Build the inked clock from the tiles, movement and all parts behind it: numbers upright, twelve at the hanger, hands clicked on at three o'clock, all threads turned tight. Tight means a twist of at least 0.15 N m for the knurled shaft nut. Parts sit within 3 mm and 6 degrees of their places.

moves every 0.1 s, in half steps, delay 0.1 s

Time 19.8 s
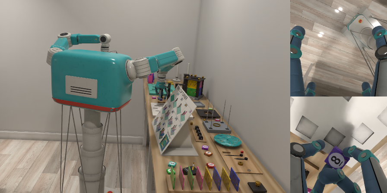C516 R537647740500600500401500511007t500462623i519500625m500482579r476500626e550558678 L431595729500600500594500465126t500573623i573500623m500427623r427500623e361549738

L499496498
R501494497 L499494496
hold
hold
hold
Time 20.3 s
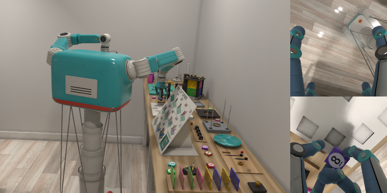C516 R537646740500600500401500511007t500462623i519500625m500482579r476500626e550557678 L431595729500600500594500465126t500573623i573500623m500427623r427500623e361549738

R499496498496504484500
R497498499492506467500
R494498500490506461500
R496498500491506463500
R499496498495504476500
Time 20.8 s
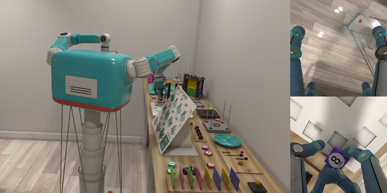C516 R537646740519598495403519514007t500462623i519500625m500482579r476500626e543555683 L431595729500600500594500465126t500573623i573500623m500427623r427500623e361549738

R499496498
hold
hold
hold
hold
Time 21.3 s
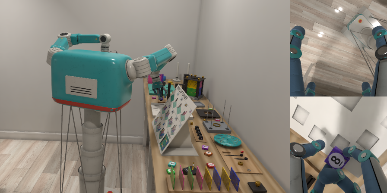C516 R537646740529595492406530515007t500462623i519500625m500482579r476500626e539555685 L431595729500600500594500465126t500573623i573500623m500427623r427500623e361549738

R497498499
hold
R497498499
hold
hold
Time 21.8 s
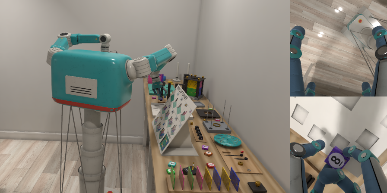C516 R537646740529595492406530515007t500462623i519500625m500482579r476500626e539555686 L431595729500600500594500465126t500573623i573500623m500427623r427500623e361549738

hold
R509512490
R517528483500502500500
R519538482
R512538487
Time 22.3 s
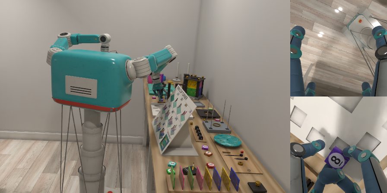C516 R539650738529595492406530515007t500462623i519500625m500482579r476500626e540557685 L431595729500600500594500465126t500573623i573500623m500427623r427500623e361549738

R506528493
R501518497
R499506498
R499506496i494500498r502500500
hold
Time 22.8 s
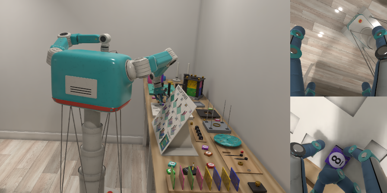C516 R540656737529595493406530516007t500462623i520500626m500482579r477500626e540560685 L431595729500600500594500465126t500573623i573500623m500427623r427500623e361549738

Rr501500500 L500498500
Ri504500500m500502505r496500500
Rm500502506
Rm500502506r497500499
Ri504500500m500503506r495500500
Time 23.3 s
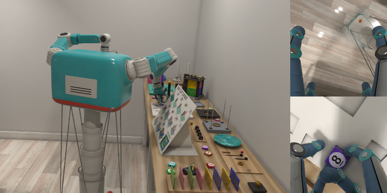C516 R541656737529595493406530516008t500462623i522500625m500484583r477500624e540561685 L431595729500600500594500465126t500573623i573500623m500427623r427500623e361549738

Ri505500500m500503506r493500501
Ri507500502m500503506r492500502
Ri508500502r492500502
Ri508500502m500501504r492500502
Ri508500502r492500502
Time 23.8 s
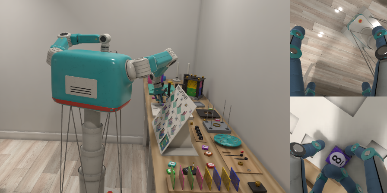C516 R541656737529595493406530516012t500462623i524500625m500487590r474500624e540561685 L431595729500600500594500465126t500573623i573500623m500427623r427500623e361549738

hold
hold
R500478496i500500501m500500501r500500501
R505452490498496501500i498500500m500500499r501500500
R522422473495480504500t500495500i505500498m500515514r494500499
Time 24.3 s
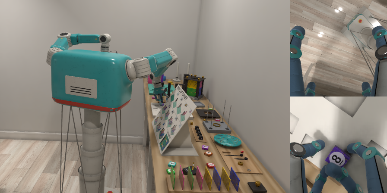C516 R541655737529595492406530516012t500462623i529500626m500487593r470500625e541560685 L431595729500600500594500465126t500573623i573500623m500427623r427500623e361549738

R541412449491464505500t500492500i513500497m500534524r490500498
R557422430488452509500t500495500i513500498m500538525e563432423
R568438418485442512500t500500499i508500499m500536519
R571446414485438512500t500505500m500525510
R572446412487436511500t500505500m500516505
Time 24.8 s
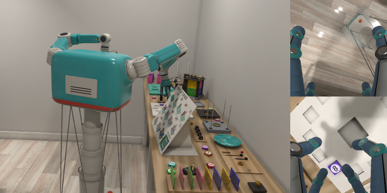C516 R554635720524597494406522474055t500457623i538500624m500525620r462500623e559541662 L431595729500600500594500465126t500573623i573500623m500427623r427500623e361549738

R572448412487436511500i500500499m500509502
R572448412488436509500m500505501
R573448414488434509500
R572446412489434510500m500502500
R572446412491434510500
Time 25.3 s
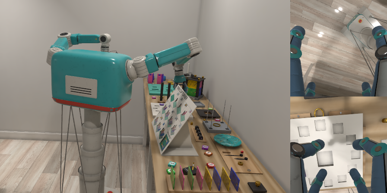C516 R572622699518598495432509427063t500461623i538500623m500537623r461500623e569538637 L431595729500600500594500465126t500573623i573500623m500427623r427500623e361549738

R574448411493434509500
R573448414493434509500
R573450414493434509500
R576458410495432508500
R577466408496430508500
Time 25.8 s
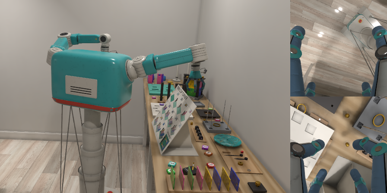C516 R591609676510599497485499401064t500461623i538500623m500538623r461500623e572543607 L431595729500600500594500465126t500573623i573500623m500427623r427500623e361549738

R579478407496428508500
R579488407496428508500
R579494407498428507500e493522462
R576498410500430506500e494520472
R559502429500444504500
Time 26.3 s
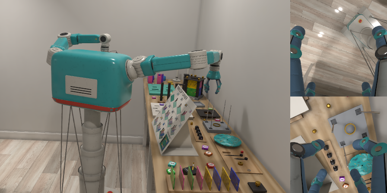C516 R612604651503600499548498412064t500461623i538500623m500538623r461500623e569549591 L431595729500600500594500465126t500573623i573500623m500427623r427500623e361549738

R539506449499460503500
R521504475500478500500
hold
hold
hold
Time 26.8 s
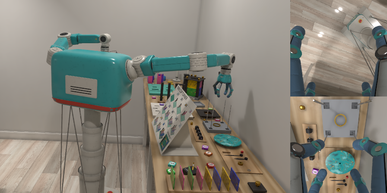C516 R621605639500600500573500431064t500461623i538500623m500538623r461500623e569550589 L431595729500600500594500465126t500573623i573500623m500427623r427500623e361549738

hold
hold
hold
R500496500
hold
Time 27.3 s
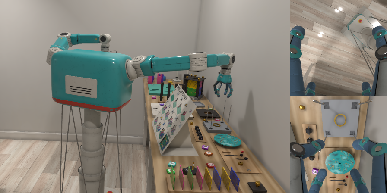C516 R621605639500600500573500431064t500461623i538500623m500538623r461500623e569550589 L431595729500600500594500465126t500573623i573500623m500427623r427500623e361549738

R500498500
hold
hold
B497500497
B487500487
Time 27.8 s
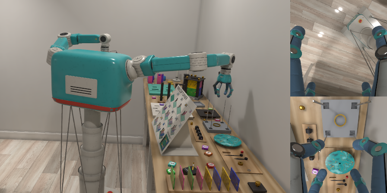C516 R621605639500600500573500431064t500461623i538500623m500538623r461500623e568550589 L431595729500600500594500465126t500573623i573500623m500427623r427500623e361549737

B473501473
R497494486 L498494488 B460501461
R497494486 B450500452
R499496496500500500500 B443499441
R499498498 L502498499 B440499433
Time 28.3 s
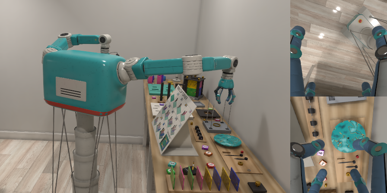C516 R611605594500600500563500423064t500461623i538500623m500538623r461500623e552550552 L434595707500600500589500453126t500573623i573500623m500427623r427500623e365549725

L502498499500502500500 B441499428
B447498430
B456497434
B468497441
R501500504 B482497454
